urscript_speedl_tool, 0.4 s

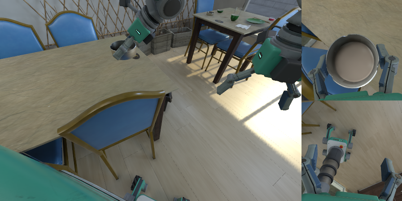R 243 227 206, 0 100 0, 93 0 -37, 116. L -105 214 442, -70 71 14, 19 0 98, 92. Base. Camera 1240, 0 75 66, 100 0 0

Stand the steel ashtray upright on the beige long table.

speedl(in_tool([0.002, 0.003, 0.001, 0.00, 0.00, 0.00]), a=5) # right
rq_move(0) # right
speedl(in_tool([-0.002, 0.001, -0.002, 0.00, 0.00, 0.00]), a=5) # left
rq_move(73) # left
set_base([-0.046, 0.030, 0.021])
